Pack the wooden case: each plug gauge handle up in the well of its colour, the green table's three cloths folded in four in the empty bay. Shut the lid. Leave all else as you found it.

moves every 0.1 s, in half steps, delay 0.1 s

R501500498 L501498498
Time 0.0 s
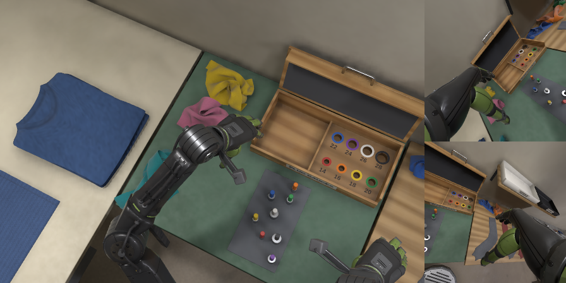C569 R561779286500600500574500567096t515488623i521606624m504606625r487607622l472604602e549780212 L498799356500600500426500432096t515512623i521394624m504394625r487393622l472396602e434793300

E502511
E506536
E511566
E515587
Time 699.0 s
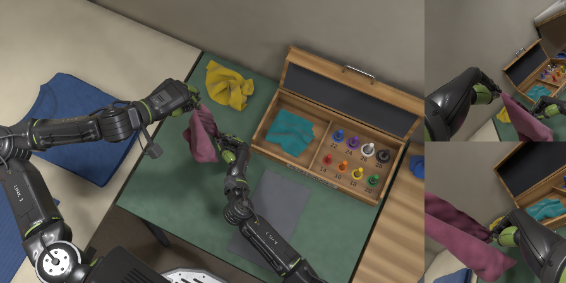C569 R484842379435524572575500567000t515543625i519553626m506549626r487547622l472549610e544841270 L471790379542588523434547442000t513454624i522450626m507447627r488453622l472452610e362785352

hold
hold
hold
hold
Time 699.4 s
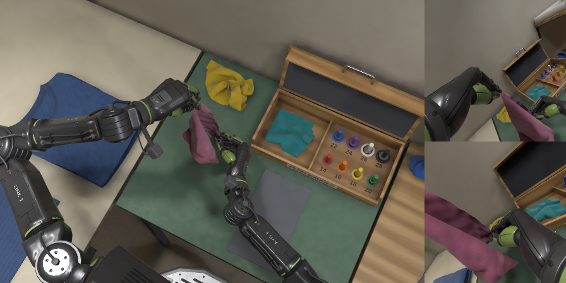C569 R484842379435524572575500567000t516544625i521553626m506549626r487547622l472549610e544841270 L471790379542588523434547442000t513454624i522450626m507447627r488453622l472452610e362785352

hold
hold
hold
hold
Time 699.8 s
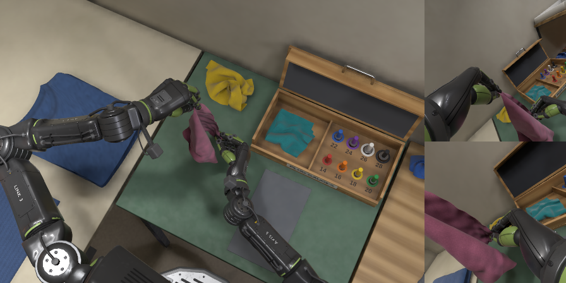C569 R484842379435524572575500567000t516544625i521553626m506549626r487547622l472549610e544841270 L471790379542588523434547442000t513454624i522450626m507447627r488453622l472452610e362785352

hold
hold
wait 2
R504492495498498497500 L499500498500502500500
R506488491495498493500 L496502498500506500500
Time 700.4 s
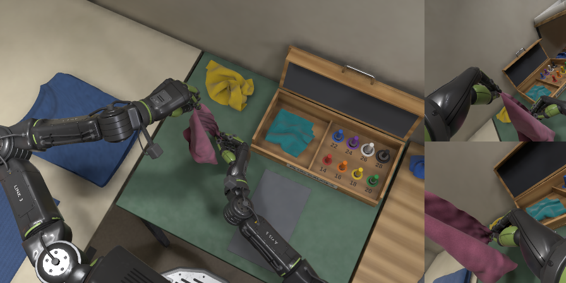C569 R484842379435524572575500567000t516544625i521553626m506549626r487547622l472549610e544841270 L471790379542588523434547442000t513454624i522450626m507447627r488453622l472452610e362785352

R507482488495496489500 L493506500503510501500
R508476487493494486500 L488510501503512501500
R510470483489492483500t504536480 L487514502503516501500
R512466482488492482500 L485514503502518499500
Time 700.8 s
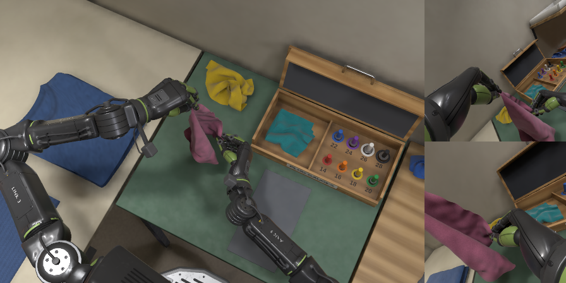C569 R485839377435532569572497569000t516544625i521553626m506549626r487547622l472549610e548835271 L470792379543588521430547447000t513454624i522450626m507447627r488453622l472452610e358785350

R514466481488492479500 L483516504502518499500
R514468481488492479500e535440515 L482516502502518499500
R514468481490492478500e532438515 L482518502502518499500
R512468482493490478500 L481516504502518499500
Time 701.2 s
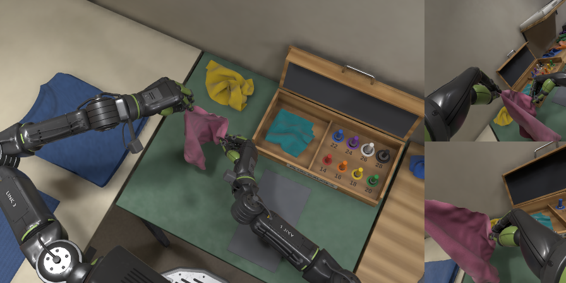C569 R487833374437548562568494573000t516545624i521554627m506549626r487547622l472549610e556824274 L466796380546587516424548457000t513454624i522450626m507447628r488453622l472452610e353787347

R509468482493490478500 L481518504502518499500
R509468482491490477500 L481518504502516499500
R509468482490490478500 L481518501502518499500
R509470482491490480500 L480516499502518499500
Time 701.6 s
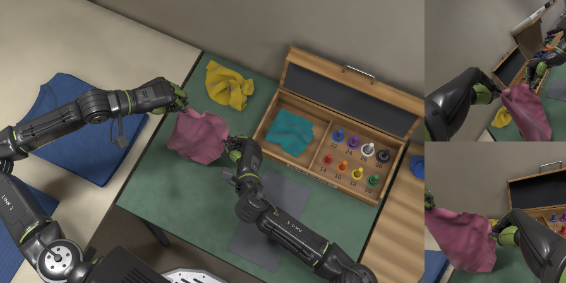C569 R489828370442560555562488578000t516545624i521554627m506549626r487547622l472549610e561812276 L462800382548587512420549466000t513454624i522450626m507447628r488453622l472452610e349788343

R509468482493490478500 L480518499501518497500
R511468480493490478500 L482518498501518497500
R509470482494490477500 L480518499501516497500
R509472482494490477500e508450504 L480518499499516498500
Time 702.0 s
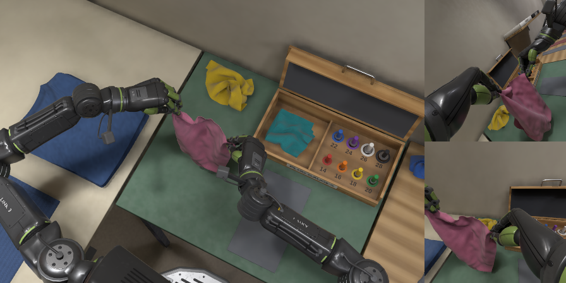C569 R492821366450573546552484584000t516546624i521554627m506549626r487547622l472549610e564802277 L457805382551586505417551479000t513454624i522450626m507447628r488453622l472452610e347791341

R508472483494490477500e508452502 L479518497499516498500
R508470483497490478500e506456501 L479516497499514498500
R506474484496490481500 L483516500500512500500
R506480484496492483500 L486514497500512500500
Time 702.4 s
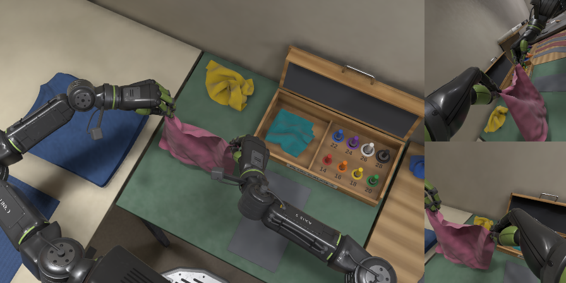C569 R494816363459582540544479588000t517546624i521555627m506549626r487547622l472549610e566791278 L453808382553585499416552487000t513454624i522450626m507447628r488453622l472452610e346792339

R505482489498494487500 L489508498499510498500
R503488491499494491500 L493506497
R503494493 L498502497500504500500
hold
